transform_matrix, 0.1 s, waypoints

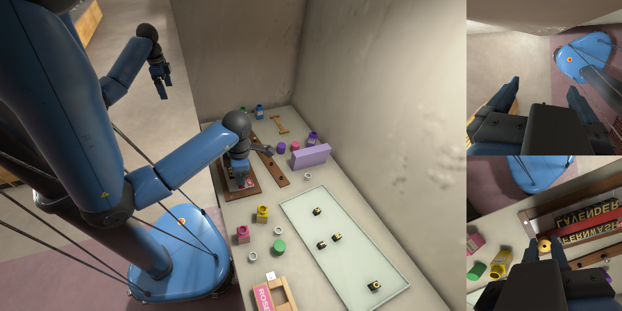R 311 -204 66, 0 0 -100, 50 87 0, 26. L 300 329 143, 1 1 -100, -56 -83 -1, 94. Base. Camera 91 -536 629, 34 57 -75, 82 -57 -6
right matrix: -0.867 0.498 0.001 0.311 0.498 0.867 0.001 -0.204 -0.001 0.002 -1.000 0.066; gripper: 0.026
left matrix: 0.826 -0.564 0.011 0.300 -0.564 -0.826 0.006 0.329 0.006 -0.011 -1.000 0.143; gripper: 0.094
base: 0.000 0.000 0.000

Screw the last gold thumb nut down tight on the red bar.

right matrix: -0.867 0.498 -0.003 0.312 0.498 0.867 -0.005 -0.204 0.000 -0.006 -1.000 0.057; gripper: 0.000
left matrix: 0.826 -0.563 0.011 0.300 -0.563 -0.826 0.010 0.329 0.003 -0.015 -1.000 0.143
base: 0.001 0.000 0.000
